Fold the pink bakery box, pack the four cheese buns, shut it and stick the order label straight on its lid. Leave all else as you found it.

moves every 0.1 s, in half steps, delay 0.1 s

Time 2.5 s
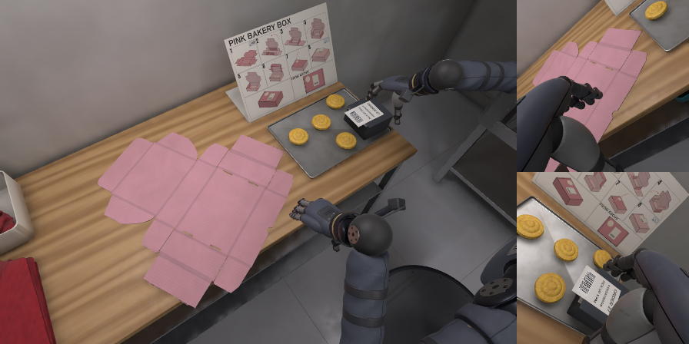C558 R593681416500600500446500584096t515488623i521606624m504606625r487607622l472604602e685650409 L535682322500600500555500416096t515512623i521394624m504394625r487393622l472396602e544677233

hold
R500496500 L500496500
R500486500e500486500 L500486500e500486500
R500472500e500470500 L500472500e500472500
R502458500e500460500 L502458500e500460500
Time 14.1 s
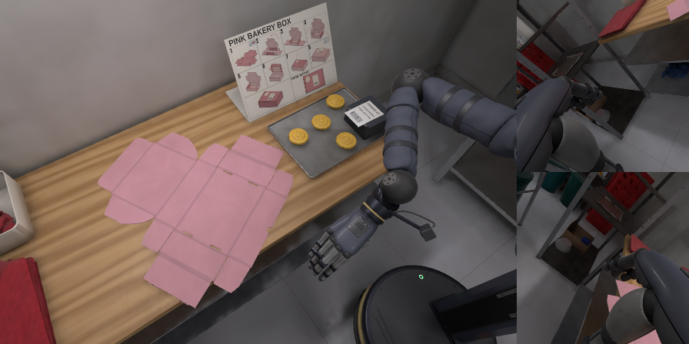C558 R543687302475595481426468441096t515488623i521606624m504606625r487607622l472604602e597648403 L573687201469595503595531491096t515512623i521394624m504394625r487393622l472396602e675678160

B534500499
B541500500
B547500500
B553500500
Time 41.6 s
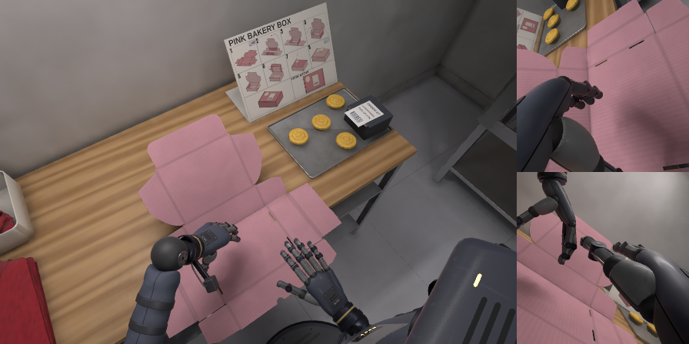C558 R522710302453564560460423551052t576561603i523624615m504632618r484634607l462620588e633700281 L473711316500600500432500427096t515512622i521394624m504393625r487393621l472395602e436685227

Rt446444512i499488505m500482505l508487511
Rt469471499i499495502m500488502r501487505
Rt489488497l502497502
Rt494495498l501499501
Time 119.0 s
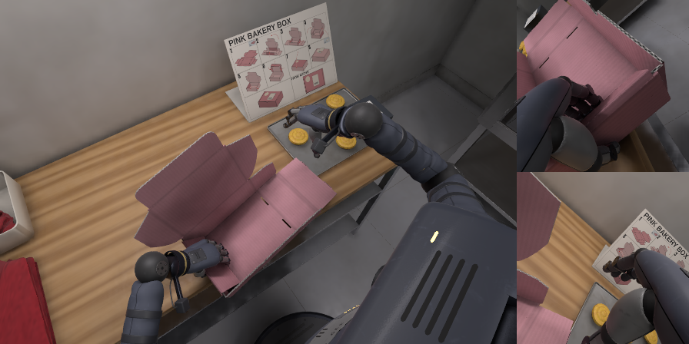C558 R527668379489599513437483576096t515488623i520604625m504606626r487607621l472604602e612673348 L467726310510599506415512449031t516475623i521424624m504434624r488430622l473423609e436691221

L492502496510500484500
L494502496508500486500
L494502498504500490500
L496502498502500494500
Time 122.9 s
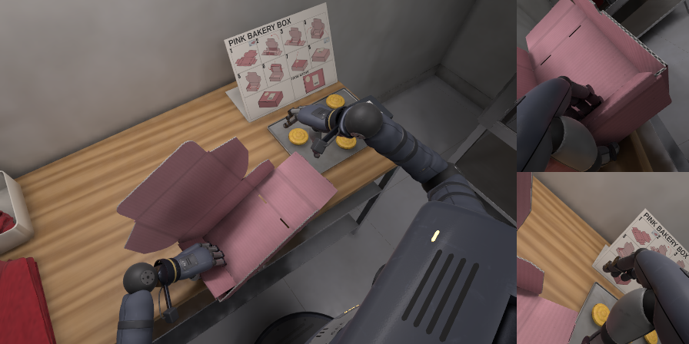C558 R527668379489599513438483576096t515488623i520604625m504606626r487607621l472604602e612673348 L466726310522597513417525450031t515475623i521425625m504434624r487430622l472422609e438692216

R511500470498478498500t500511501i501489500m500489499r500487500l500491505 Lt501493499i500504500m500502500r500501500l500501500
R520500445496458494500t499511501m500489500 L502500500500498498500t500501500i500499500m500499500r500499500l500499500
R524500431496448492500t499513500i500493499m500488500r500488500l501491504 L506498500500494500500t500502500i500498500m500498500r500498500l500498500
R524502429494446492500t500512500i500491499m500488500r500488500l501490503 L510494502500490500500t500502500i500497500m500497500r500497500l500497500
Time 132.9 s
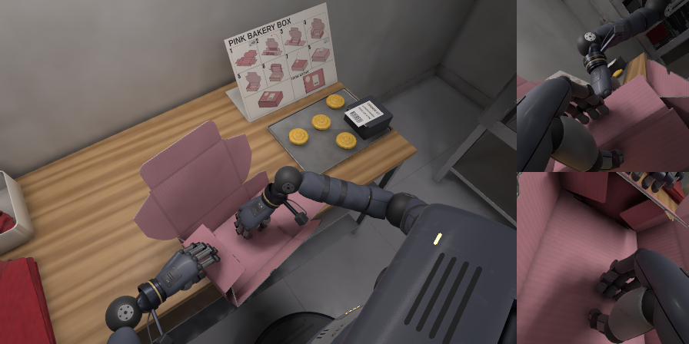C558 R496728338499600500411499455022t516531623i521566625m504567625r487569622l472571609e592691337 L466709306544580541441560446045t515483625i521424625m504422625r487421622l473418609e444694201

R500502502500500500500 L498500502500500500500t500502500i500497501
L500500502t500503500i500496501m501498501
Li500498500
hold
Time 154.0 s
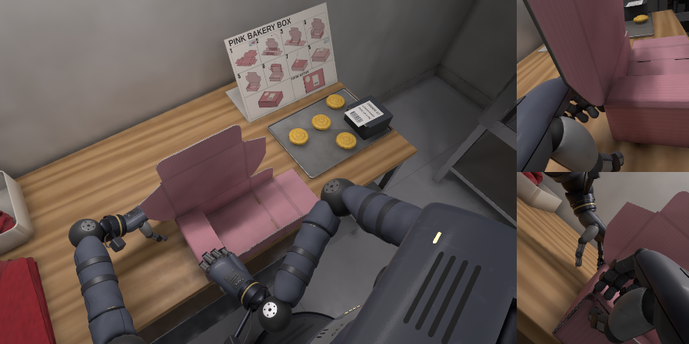C558 R468711305458582540438443554021t516531623i522569625m504565625r487562622l472563609e549678339 L434718338551586496453524415054t515487624i520418626m504418625r487418621l473416609e433680253

Ri499494499
R500522508 Li501501499
hold
hold
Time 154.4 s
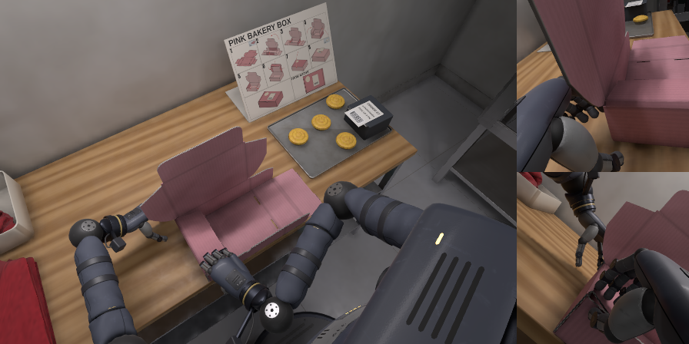C558 R468711305458581540439442554022t516532623i521571625m504565625r487562622l472563609e550679338 L434718338551586496453524415054t515488624i521418625m504418625r487418621l473416609e433680253

R498504508e508512496 Li501501500
R496492506e512518492
R502494510e516512498
R512502512t500503500
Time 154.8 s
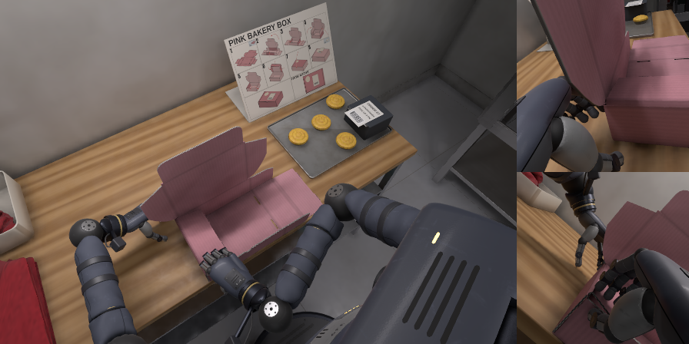C558 R467710305459582539438443554022t516529623i521567625m504565625r487562622l472563609e552681337 L434718339552586496453524415054t515488624i521418625m504418625r487418621l473416609e433680253

R514512510i500496499m500499500r500499500
R508518508 Li500502501
R506524508
R504530510
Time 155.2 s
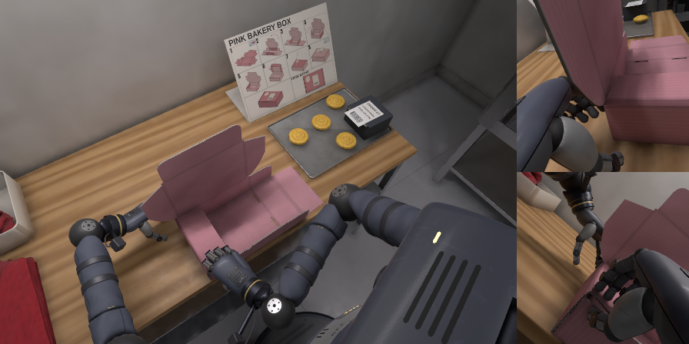C558 R469711306458582539438443554020t517531623i521569625m504564625r487561622l472563609e554682338 L434718338551586496453524415054t515488624i521418625m504418625r487418621l473416609e433680253

R504534512
R506538514
R506542516 L498504502
R502536512l501499500
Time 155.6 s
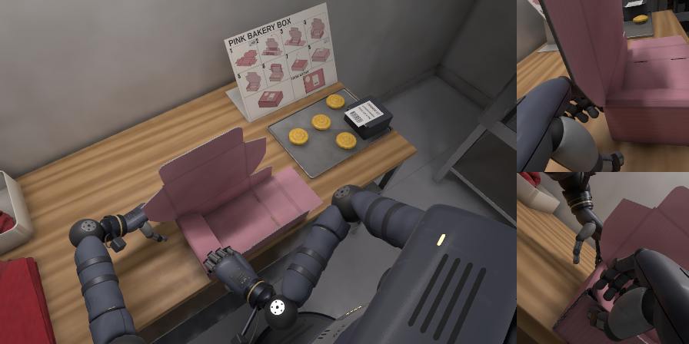C558 R471714307458581540439442554020t517532623i521570625m504564625r487561622l472563609e557683338 L434718338551586496453524415054t515488624i521418626m504418625r487418621l473416609e433680253

Ri500492499
Li501501499
Ri501491499
R496520504
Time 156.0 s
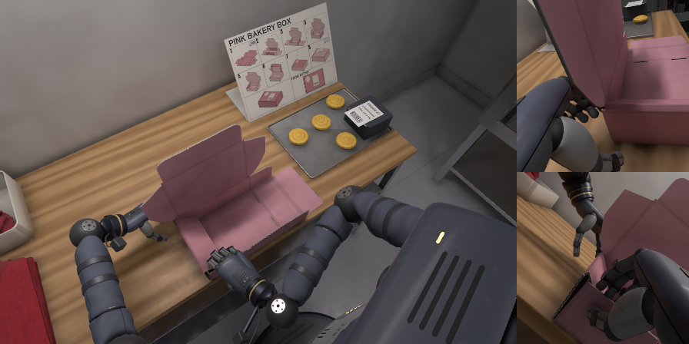C558 R471715308458581540440442554021t517532623i519571625m504564625r487561622l473562609e557684338 L435718338551586496453524415054t515488624i521419625m504418625r487418621l473416609e433680253

L498502500498500498500t500504500i501497500m500496500r500496500l500496500
L498504496496490492500t500513500i501488500m500488500r500488500l500492499
L498506492494480484500t500516501i501476499m500480500r500483500l500486496e497514468
L500506488493476482500t500515500i500477498e499520458
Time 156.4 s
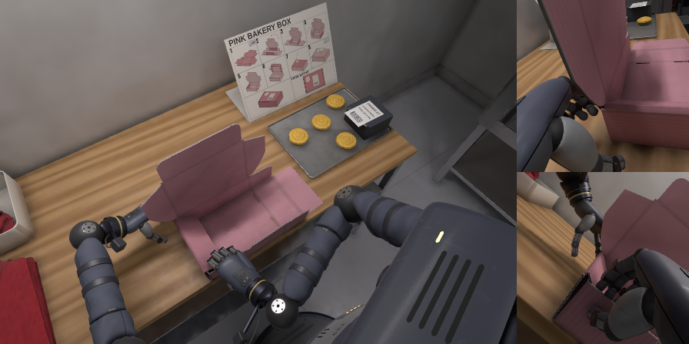C558 R471715308458581540440442554021t517532623i520571625m504564625r487561622l473562609e557684338 L435718337556583498461524411076t515498625i522406625m504407625r487407622l473408608e433681250

L500504488493474482500t500510499i499490499r500491500l499491496
L502506490493474480500t500505499i499501501r500495500
L500506490495474480500
L502506490495474482500
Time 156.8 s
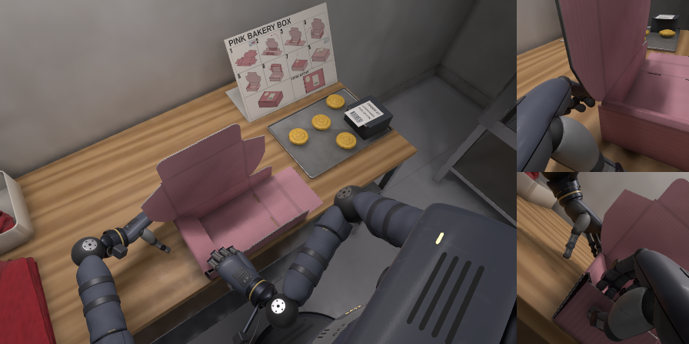C558 R471715308458581540440442554021t517532623i520571625m504564625r487561622l473562609e557684338 L436718335567574506482524405096t515508624i521396625m504398625r487398622l472399604e434687241

L506504490493474482500
L506504490493474480500i500501500
L506504490493474480500
L508504492493476482500
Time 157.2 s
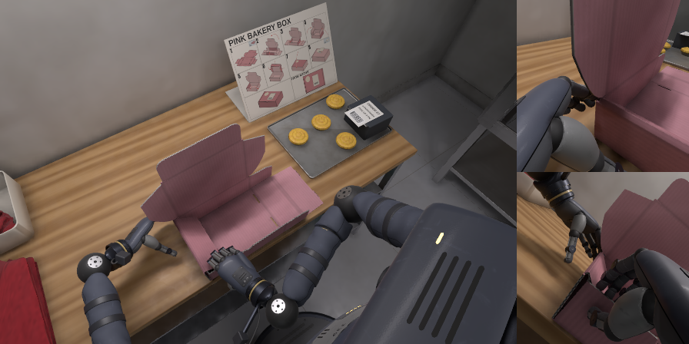C558 R471715308458581540440442554021t517532623i520571625m504564625r487561622l473562609e557684338 L439718333575565516504520402095t515508624i521399625m504398625r487397622l472399604e437691232

L510502492493476482500
L510502492493474480500
L510502492493474480500
L510500496493474482500
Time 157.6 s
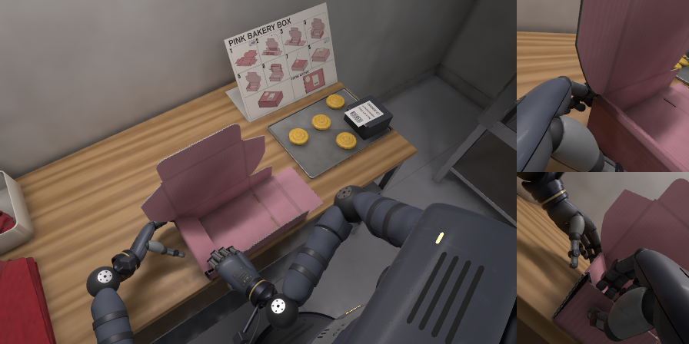C558 R471715308458581540440442554021t517532623i520571625m504564625r487561622l473562609e557684338 L442718331579555528525512404096t515508624i521397625m504398625r487397622l472399604e440695223

L508498498494476484500
L506500500496486488500
Li500502501
Li500503501
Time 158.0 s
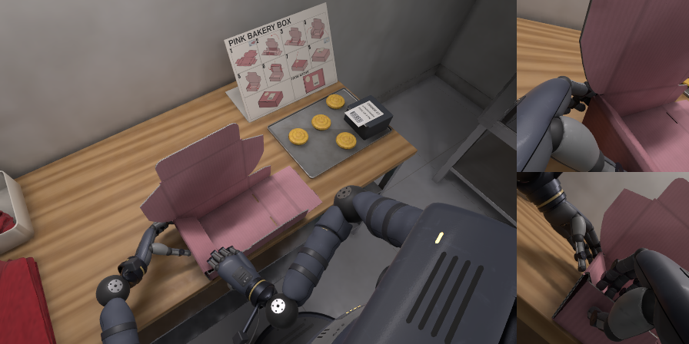C558 R471715308458581540440442554021t517532623i520571626m504564625r487561622l473562609e557684338 L443717332579549535537507407096t515509624i521395624m504398625r487397622l472399604e442696218

hold
R496516504496502494500i501491499 Li500505502
R494502508490514494500t498496501i501496500m500504501r500505500l499505501e488500492
R494486512484522494500t498487501i501504500m500512501r500513500l500512501e482502487 Li500505502
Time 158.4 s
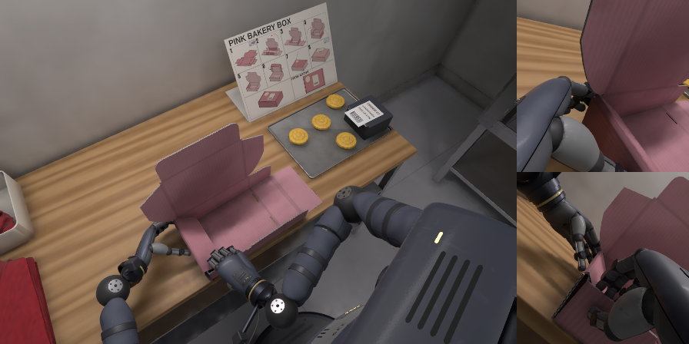C558 R471715308460583540441444559021t517531623i520570626m504564625r487561622l473563610e556684337 L443717332580549535537507407096t515509624i521396625m504398625r487397622l472399604e442696219

R498488516480516495500t498481501i501511500m500517501r500518500l500517500 L502504500
R504496516480504501500t498484500i501514500m500514500r500513500 L506502500i500506502
R508504516480496505500t499488500i501511500r500510500l500511499 L510502502
R508508516480494505500t500494500
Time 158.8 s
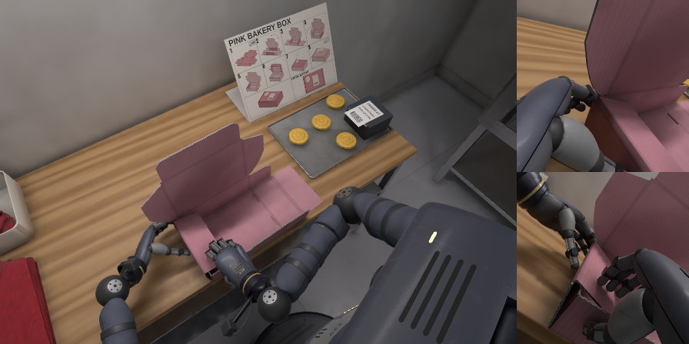C558 R471714311462588529445453569055t515512624i521582626m504581625r487579622l473580610e559684338 L443717332580549535537507407095t515509624i521400626m504398625r487397622l472399604e443696219

R504510514482494503500t500499500i500503499 L504502502
R502510512486496504500t500502500 Li499502500
R502512510488498504500i499499500 Li499501500
R502514512486498504500t500505500m500499500r500496500l500496500
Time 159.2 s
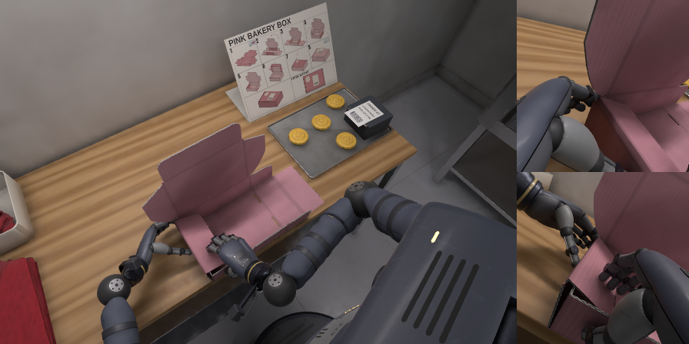C558 R472716313458589518444459572059t515510624i521586625m504582625r487582622l472584609e566684341 L444717332580549535537507407094t515508624i521401626m504398625r487397622l472399604e443696219

R500516512486496500500t500510500i500495501m500498500 L504504500
R496516512486494498500t500514499i500492500m500496499e514488514 L504504500i500499499
R494516510488496496500t500515498i500491500 L504504500i501499499
R494518510488496496500t500513499i500493500 Li501498499
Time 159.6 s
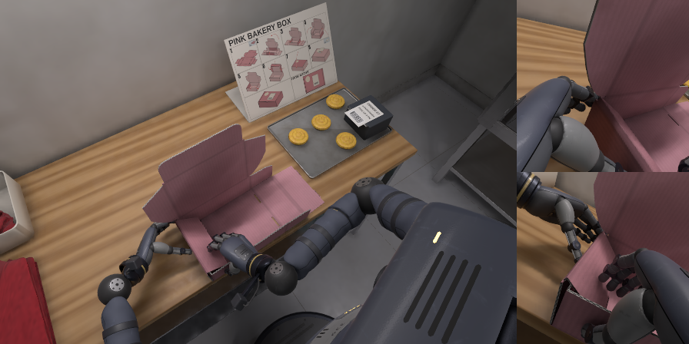C558 R472718314458591507442467574054t516513624i521584625m504579625r487578622l472580609e569682344 L444717332579549535537507407094t515508624i520400626m504398625r487397622l472399604e443696219

R490522506490494494500t499510499i500495500m500501500 L504504502i501498499
R486522504492492492500t499504500i500499500
R486518502496494492500t499501500m500502501 L504502502i501498498
R486514500498496496500t499500500i500502500 Li501497498
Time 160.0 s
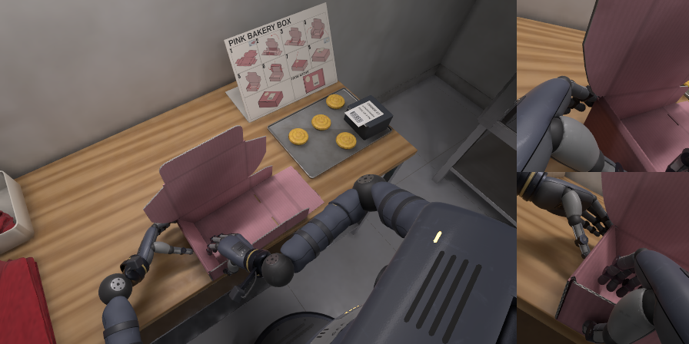C558 R471721314463593499437475573050t516515624i520581625m504579625r487578622l472580609e569681345 L444717333580549535537507407095t515508624i521400626m504398625r487397622l472399604e443696219

R486510498498496496500t499500500 Li501496498
R488506498496496496500t499500500m500501500 Li501495497
R490502498i501502500 Li501495497
Li501495497
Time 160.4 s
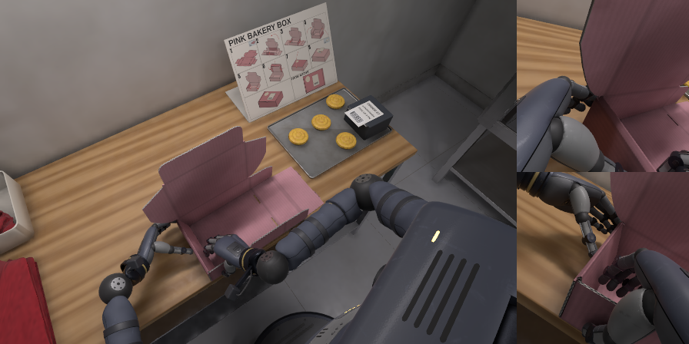C558 R469722313465594496435478573054t515513624i520582625m504580625r487578622l472580609e568681345 L444717333580549535537507407096t515508624i521397625m504398625r487397622l472399604e443696219

Li501495497
Rt499500500 Li501494497
L502500500i501494496
R494502498502498500500i501502500 L504500502t501500500
R492504496502496500500 Li500500499
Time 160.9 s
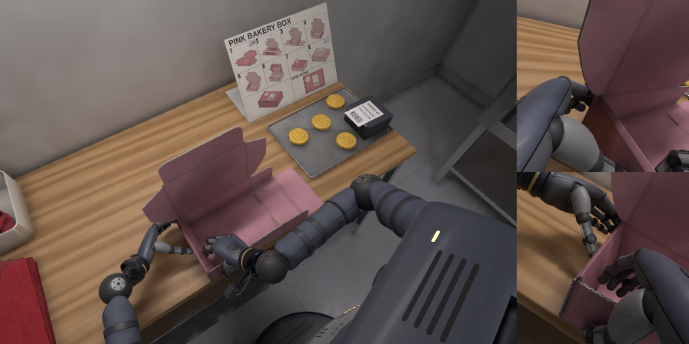C558 R468722313465594497435478573055t515512624i520582625m504581625r487578622l472580609e568681344 L445717333580549535537506407096t514508624i522392622m504398625r487397622l472399604e443696219

R490502494502494500500 L504502502i499505502
R490502494502494500500 L506502504i499508504
R488502492 L508502504t503500501i499505503
R488500492500496502500i502503501 L508502504
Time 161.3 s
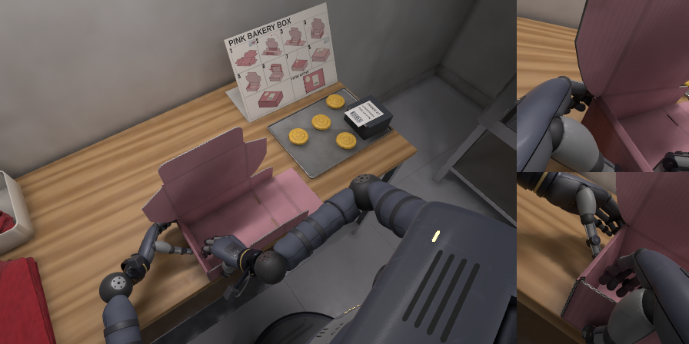C558 R468723313465594497433477571055t514511624i519581625m504581625r487578622l472580609e567681344 L445717333580549534536507407096t513510624i521397625m504398625r487397622l472399604e443696220

Rt501501500 Lt505498501
hold
R494500494500496500500 Lt504496501i500502500m500502500r500506500l500503502
Lt503491502i500504501m500503500
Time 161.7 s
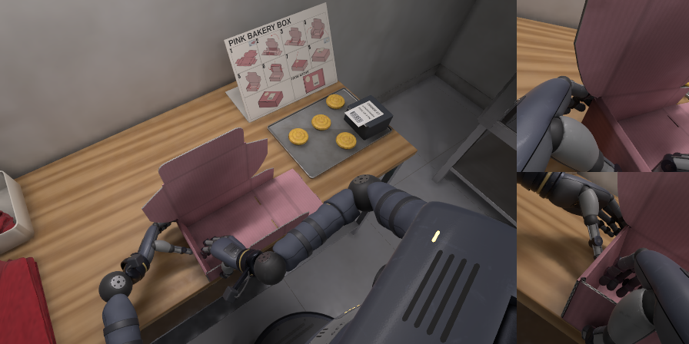C558 R467723312465593497433477570056t515511624i518581625m504581625r487578622l472580609e567681344 L445717333580550534536506407096t512510623i521398625m504398625r487398622l472399604e443696220

L508504500500494500500t503487503i500506501m500504500
L502504496500482500500t503489503i500504501m500501500r500496500l500497499
R494500496 L494506492500470500500t504491502m500503500r500503500l500503501
R496500496 L492506488500462500500t504493502i500501500e516504446
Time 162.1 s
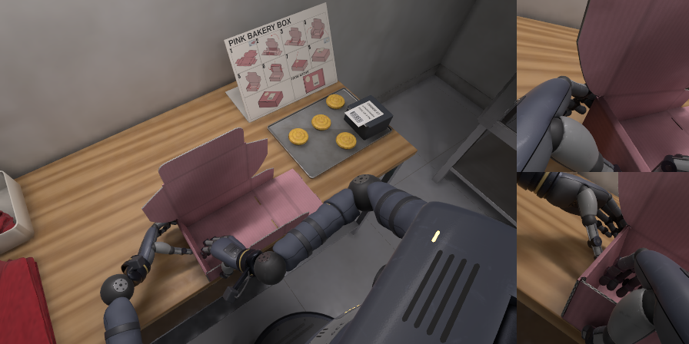C558 R467723312465594497433477570056t515511624i518581625m504581625r487578622l472580609e567681344 L444717332576550541545506411092t512508624i521402626m504401625r487401622l472401605e444697215

L492504488500460500500t503495502e518502444
L498502486500462502500t503496501r500503500
L502500484500466506500t503501500i500495499m500495500r500492500l500493497
R496500496 L508500486500476508500t504501500r500492500
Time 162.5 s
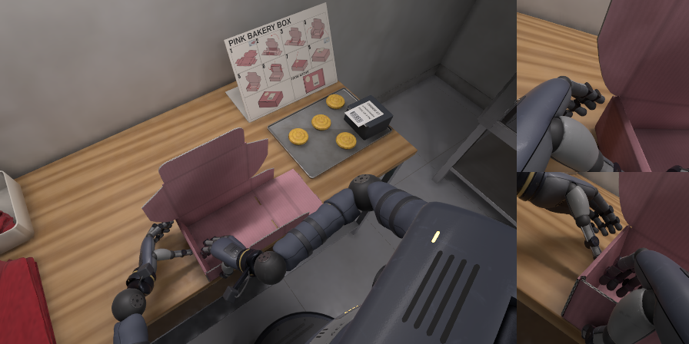C558 R467723312465594497433477570055t515511624i518582625m504581625r487578622l472580609e567681344 L441717329564552557564506423089t511507624i521402626m504403625r487406622l472405607e446696207

L512502490498486508500t505503500r500492500
L512502494498494506500t506504500m500498500
L510504498t507506499
Lt509507499
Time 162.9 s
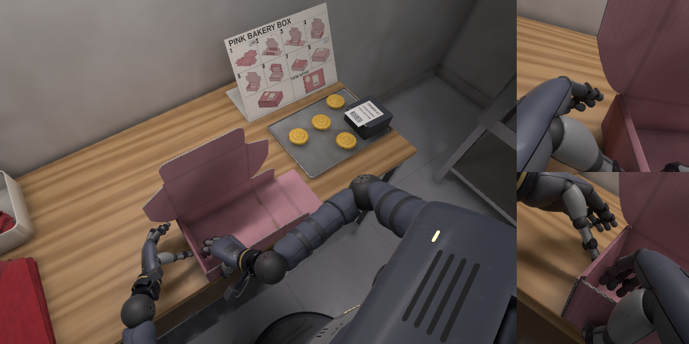C558 R467723312465593496432477570055t515511624i519582625m504581625r487578622l472580609e567681344 L442717327557556561569508428091t511504625i521398625m504398625r487397622l472398604e450698203

hold
L508502502t507501499i500505500m500505500r500504500l500503502
L510498500500496506500t505492500i500513500m500512500r500512500l500509504
L512496496500496512500t504490500i500512500m500512500
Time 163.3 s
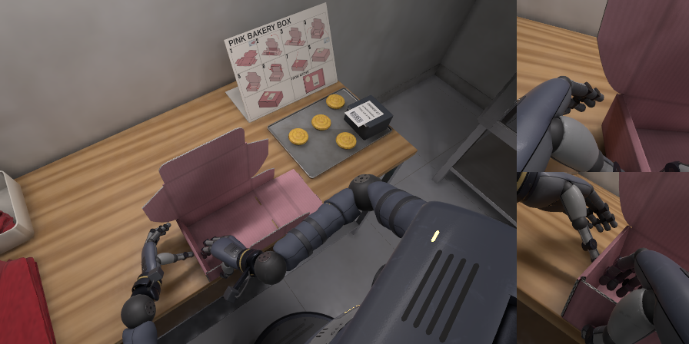C558 R467723312465594497432477570055t515511624i519582625m504581625r487578622l472580609e567681344 L442717327555557561569510428086t511504624i521404626m504403625r487402622l472402606e450698202

L512494496501494518500t504488500i500511500m500512500r500512500l500508503
Ri502500500r500504500l500504500 L512492496503492520500t504488500i500512500m500512500r500512500l501510502
Ri502497500m500501500 L512492496503490522500t504487500i500512500m500512500r500512500l500516501
L512492496503490524500t505487501i500512500m500512500r500512500l500514501
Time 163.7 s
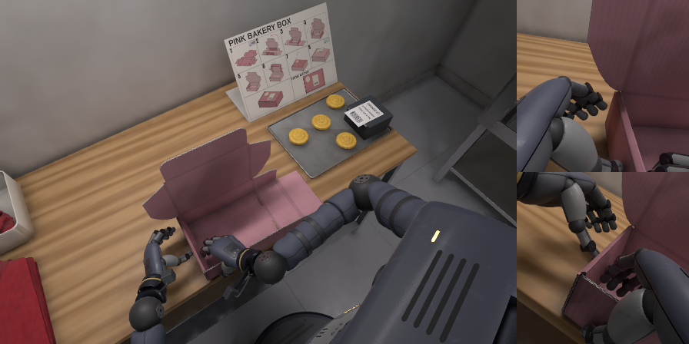C558 R467723313465594497433477570056t515512624i519585625m504581625r487581622l472583609e567681344 L444715326544564563569520431058t510492624i521419625m504419625r487418622l473416609e457701201

Ri502495500 L510490494505490524500t505488501i500505500m500506500r500510500l500505500
Ri503496500 L510490494507492524500t505490501i500505500m500505500r500505500l500504500
L510492494507492524500t504499500m500501500r500504500
Ri503498500 L510492494507494524500t504490498i500509498m500505499
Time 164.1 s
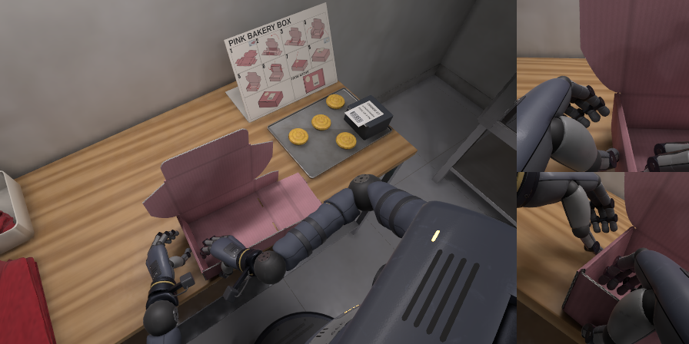C558 R467723312465593496432477570055t515512624i520581625m504582625r487582622l472584609e567681344 L445714325530568567568534435040t511481625i521426625m504426625r487426622l472424609e464704200

R498500496 L512494494507496522500t505479495i500514497m500508498
L512494494509498522500t505476494i500514497m500509498
Ri502500500 L510496494511500522500t504485496i500506499m500505499
L510496494509504522500t501516504i500489502m500495502
